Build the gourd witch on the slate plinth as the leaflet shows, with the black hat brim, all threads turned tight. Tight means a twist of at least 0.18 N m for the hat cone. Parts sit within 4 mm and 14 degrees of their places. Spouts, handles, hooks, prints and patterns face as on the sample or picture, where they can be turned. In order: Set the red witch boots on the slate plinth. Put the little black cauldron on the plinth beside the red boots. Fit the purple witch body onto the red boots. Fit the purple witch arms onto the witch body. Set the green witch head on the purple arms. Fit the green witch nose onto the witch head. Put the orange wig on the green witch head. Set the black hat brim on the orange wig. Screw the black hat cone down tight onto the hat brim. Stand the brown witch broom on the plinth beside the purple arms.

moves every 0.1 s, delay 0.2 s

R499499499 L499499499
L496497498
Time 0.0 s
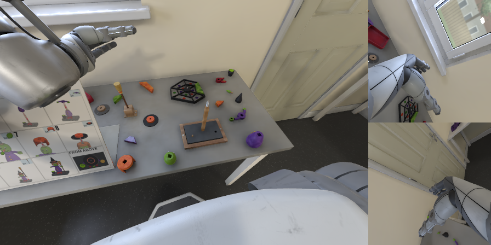C553 R612529337441515579578535552103t509490633i525612635m507613635r489613631e645579234 L456534348563501578574468441104t509510633i525388635m506387635r489387631e366555285

L491493496
L483487493
L476482491
L472479489
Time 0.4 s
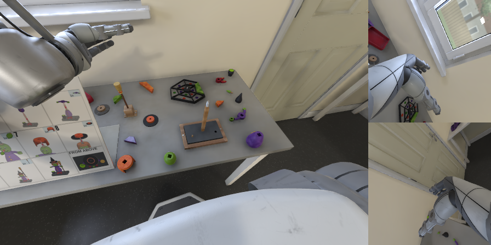C553 R612529337441515579578535552103t509490633i525612635m507613635r489613631e644579234 L453531347563501578574468441104t509510633i525388635m506387635r489387631e363553282

L471478489
L475481491
L482486493
L490492496
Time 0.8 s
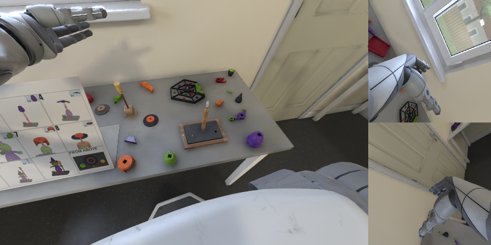C553 R612529337441515579578535552103t509490633i525612635m507613635r489613631e645579234 L442523343563501578574468441104t509510633i525388635m507387635r489387631e355549270

hold
hold
hold
L499499498
B500499500
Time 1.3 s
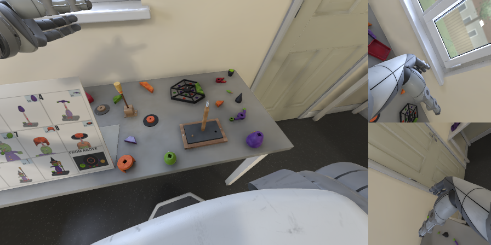C553 R612529337441515579578535552103t509490633i525612635m507613635r489613631e645579234 L440521343563501578574468441104t509510633i525388635m506387635r489387631e354548267

B497493500
R500499498 B492483500
B486471500
B481460500
B477450500
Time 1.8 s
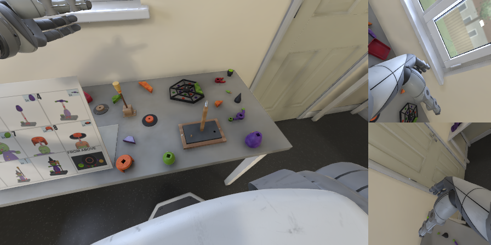C553 R612528337441515579578535552103t509490633i525612635m507613635r489613631e648579233 L440522342563501578574468441104t509510633i525388635m506387635r489387631e357548266

B474444500
B472439500
B472438500
B473439500
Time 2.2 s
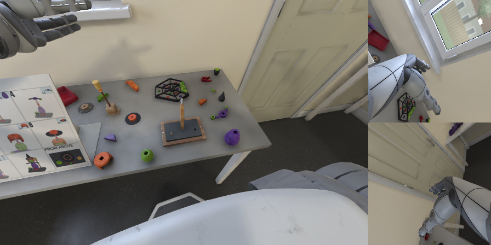C553 R612529337441515579578535552103t509490633i525612635m507613635r489613631e648579233 L440521342563501578574468441104t509510633i525388635m506387635r489387631e357548266

B474444500
B477450500
B480458500
B486469499
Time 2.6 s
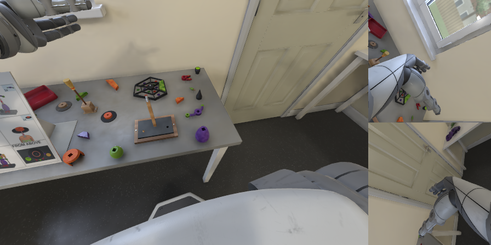C553 R612529337441515579578535552103t509490633i525612635m507613635r489613631e647579234 L439521343563501578574468441104t509510633i525388635m506387635r489387631e356548266

B491480499
hold
hold
hold
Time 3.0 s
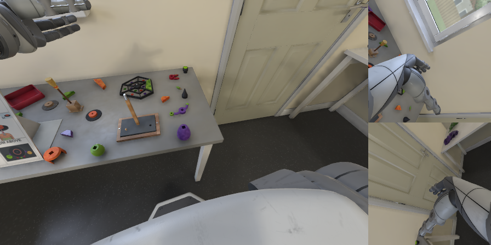C553 R611529337441515579578535552103t509490633i525612635m507613635r489613631e644579235 L439521343563501578574468441104t509510633i525388635m506387635r489387631e352548266

hold
hold
hold
hold
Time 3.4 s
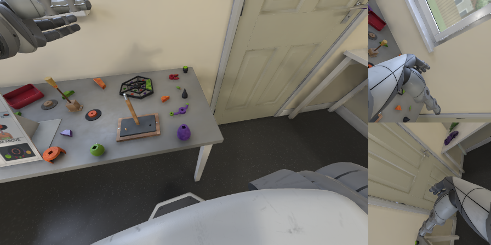C553 R612529337441515579578535552103t509490633i525612635m507613635r489613631e645579234 L440521343563501578574468441104t509510633i525388635m506387635r489387631e354548267

hold
hold
R499499500
R497500502500498500500
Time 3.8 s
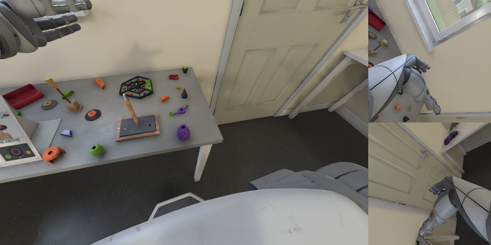C553 R612529337441515579578535552103t509490633i525612635m507613635r489613631e645579234 L440521343563501578574468441104t509510633i525388635m506387635r489387631e354548267

R494501506501496501500
R491502510501494501500e500509515
R487503513502492501500e499511520
R484503517502490501500e499512524
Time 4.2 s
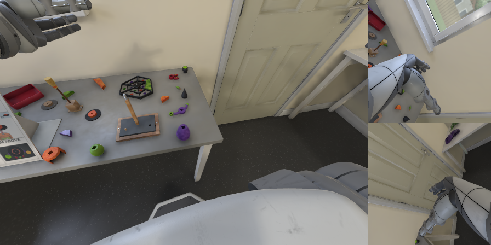C553 R610529339438514577576535555103t509490633i525612635m507613635r489613631e645581237 L440521343563501578574468441104t509510633i525388635m506387635r489387631e354548267

R480503520503488502500e498512528
R475502523504487502500e497513533
R471502525505485501500e496513536
R467500527505484501500e495512541
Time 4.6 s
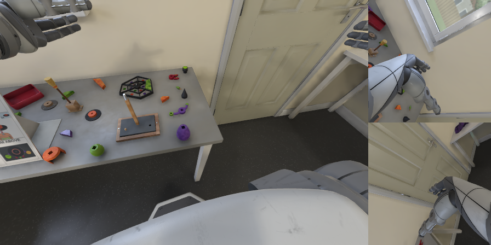C553 R603531347427510567566535567103t509490633i525612635m507613635r489613631e644586248 L440521343563501578574468441104t509510633i525388635m506387635r489387631e354548267

R462498529506483501500e493511545
R457495530507482500500e491508549
R453494531508481500500e488506552
R449496532507482499500e486504554
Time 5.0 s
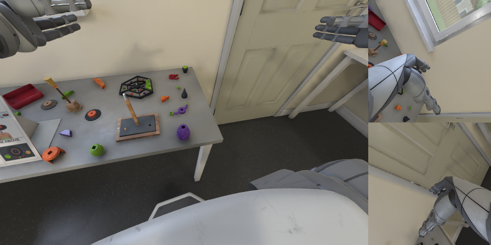C553 R588531358413505549548530582103t509490633i525612635m507613635r489613631e641590266 L440521343563501578574468441104t509510633i525388635m506387635r489387631e354548267

R445502534505483498500e484501554
R443510536502484497500e483497552
R440516537500486495500e481494551
R437521536499487493500
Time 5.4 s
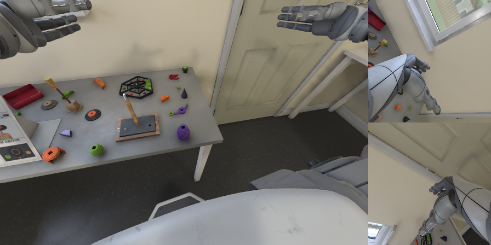C553 R567531371403504526526522594103t509490633i525612635m507613635r489613631e635590288 L440521342563501578574468441104t509510633i525388635m506387635r489387631e354548267

R435522533499487491500
R434523529499487490500e477483548
R435524525500488488500e477480545
R438525522501489487500e477476542
